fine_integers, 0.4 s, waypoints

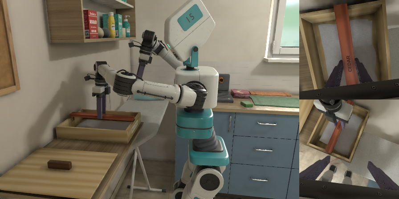R 357 -15 1194, 25 5 -97, 21 -98 0, 128. L 533 105 1037, 6 0 -100, -4 -100 0, 39. Base. Camera 91 1244 1450, 15 -95 -27, -99 -15 -1
35719,-1496,119449,-30707,-3282,-4070,12788,53323,10481,103687,31392,-577,923,3942,0,0,0

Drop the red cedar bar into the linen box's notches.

35729,-1513,119435,-30710,-3282,-4067,12788,53318,10606,101321,31370,-583,832,0,1,-2,-3
